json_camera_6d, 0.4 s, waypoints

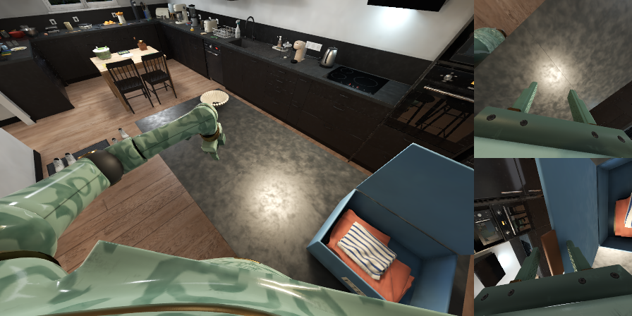R 700 63 397, 55 7 83, -50 82 26, 52. L -81 -31 666, 9 43 90, 15 -90 41, 60. Base. Head 10 50. Camera 874, 0 -64 -77
{"right": {"position": [0.700, 0.063, 0.397], "rotation": [0.665, 0.564, -0.490, -0.504, 0.823, 0.262], "gripper": 0.052}, "left": {"position": [-0.081, -0.031, 0.666], "rotation": [-0.984, -0.098, 0.150, 0.153, -0.898, 0.414], "gripper": 0.060}, "base": [0.000, 0.000, 0.000], "head": [0.172, 0.872]}

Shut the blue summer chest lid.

{"right": {"position": [0.690, 0.071, 0.393], "rotation": [0.666, 0.564, -0.489, -0.493, 0.824, 0.281], "gripper": 0.052}, "left": {"position": [-0.080, -0.031, 0.666], "rotation": [-0.984, -0.098, 0.150, 0.152, -0.897, 0.414], "gripper": 0.060}, "base": [0.000, 0.000, 0.000], "head": [0.171, 0.872]}
